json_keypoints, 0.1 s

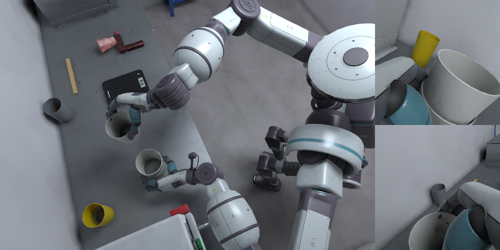R 784 392 271, 22 62 -75, 94 -33 0, 87, tips 21 6 154, 30 113 155, 6 113 155. L 661 458 65, 80 -28 -54, -33 -94 0, 88, tips 22 -4 153, 30 -113 155, 6 -112 155. Camera 426 570 1005, 18 -34 -92, -92 -39 -4
{"right": {"points": [757.7, 318.2, 361.8, 733.2, 410.2, 271.3, 834.1, 374.8, 271.1], "thumb": [21.5, 5.5, 153.8], "index": [29.8, 112.9, 155.1], "middle": [5.9, 112.8, 154.6]}, "left": {"points": [566.0, 491.1, 129.6, 643.4, 406.6, 64.8, 679.4, 509.0, 65.1], "thumb": [21.7, -3.9, 153.2], "index": [29.6, -113.3, 154.5], "middle": [5.9, -112.4, 154.5]}}

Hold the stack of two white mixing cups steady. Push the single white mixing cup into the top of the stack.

{"right": {"points": [716.9, 341.1, 376.6, 696.8, 429.1, 285.1, 784.4, 400.9, 285.0], "thumb": [21.6, 21.1, 154.1], "index": [29.7, 103.0, 155.9], "middle": [5.9, 106.9, 154.5]}, "left": {"points": [565.7, 491.0, 129.7, 643.8, 408.1, 64.9, 678.6, 507.3, 65.2], "thumb": [21.8, -6.2, 153.3], "index": [29.5, -111.9, 154.7], "middle": [5.9, -111.3, 154.6]}}
